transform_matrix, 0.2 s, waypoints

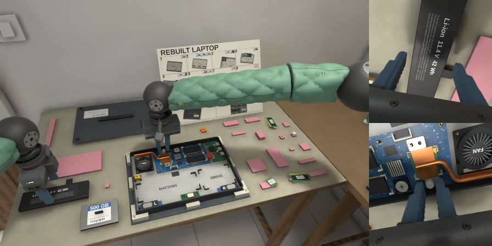R 824 181 48, 0 -1 -100, 0 100 -1, 17. L 744 520 54, 0 0 -100, 100 -1 0, 69. Camera 286 254 635, 72 -20 -66, -26 -97 1
right matrix: -1.000 0.003 -0.002 0.824 0.003 1.000 -0.007 0.181 0.002 -0.007 -1.000 0.048; gripper: 0.017
left matrix: 0.010 1.000 0.000 0.744 1.000 -0.010 -0.005 0.520 -0.005 0.000 -1.000 0.054; gripper: 0.069

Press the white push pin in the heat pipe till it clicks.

right matrix: -1.000 0.003 -0.001 0.822 0.003 1.000 -0.006 0.181 0.001 -0.006 -1.000 0.050
left matrix: 0.010 1.000 0.000 0.743 1.000 -0.010 -0.004 0.520 -0.004 0.001 -1.000 0.055
